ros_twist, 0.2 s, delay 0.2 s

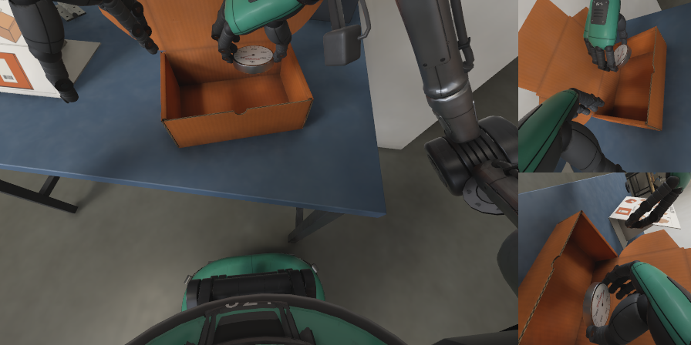R 507 -32 126, 42 -7 -90, 14 99 -1, 62, tips 16 10 124, 22 88 126, 4 84 125, -12 81 122, -28 82 110. L 428 156 173, 11 12 -99, -74 67 0, 96, tips 15 12 123, 21 -106 124, 4 -106 126, -13 -107 122, -27 -103 103. Base. Head -5 50. Camera 183 -6 356, 42 -6 -91, -8 -100 2

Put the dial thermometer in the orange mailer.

right_twist: {linear: {x: 0.019, y: 0.000, z: -0.164}, angular: {x: 0.00, y: 0.00, z: 0.00}}
right_gripper: {position: 0.047}
right_thumb: {thumb_x: 0.000, thumb_y: 0.000, thumb_z: 0.000}
right_index: {index_x: 0.000, index_y: 0.000, index_z: 0.000}
right_middle: {middle_x: 0.000, middle_y: 0.000, middle_z: 0.000}
right_ring: {ring_x: 0.000, ring_y: 0.000, ring_z: 0.000}
right_little: {little_x: 0.000, little_y: 0.000, little_z: 0.000}
left_twist: {linear: {x: 0.000, y: 0.000, z: 0.000}, angular: {x: 0.00, y: 0.00, z: 0.00}}
left_gripper: {position: 0.096}
left_thumb: {thumb_x: 0.000, thumb_y: 0.000, thumb_z: 0.000}
left_index: {index_x: 0.000, index_y: 0.000, index_z: 0.000}
left_middle: {middle_x: 0.000, middle_y: 0.000, middle_z: 0.000}
left_ring: {ring_x: 0.000, ring_y: 0.000, ring_z: 0.000}
left_little: {little_x: 0.000, little_y: 0.000, little_z: 0.000}
cmd_vel: {linear: {x: 0.000, y: 0.000}, angular: {z: 0.00}}
head: {pan: 0.00, tilt: 0.00}
